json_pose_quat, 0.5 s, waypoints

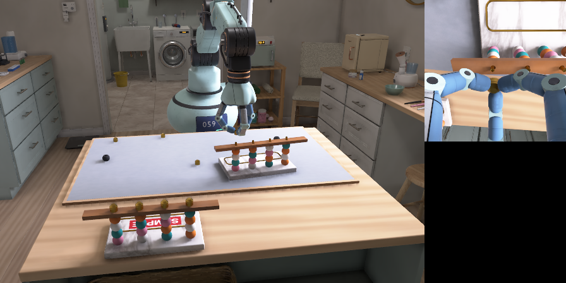R 664 -99 143, 1 0 -100, 55 83 0, 10, tips 0 -15 132, 10 6 132, -10 7 132. Base. Camera 1562 -448 516, -88 27 -38, 30 95 -1
{"arm": {"position": [0.664, -0.099, 0.143], "rotation": [0.004, 0.289, 0.957, -0.001], "gripper": 0.010, "thumb": [0.000, -0.015, 0.132], "index": [0.010, 0.006, 0.132], "middle": [-0.010, 0.007, 0.132]}, "base": [0.000, 0.000, 0.000]}

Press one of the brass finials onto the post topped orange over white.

{"arm": {"position": [0.660, -0.101, 0.126], "gripper": 0.000, "thumb": [0.000, -0.002, 0.123], "index": [-0.007, -0.004, 0.116], "middle": [0.006, -0.004, 0.117]}}
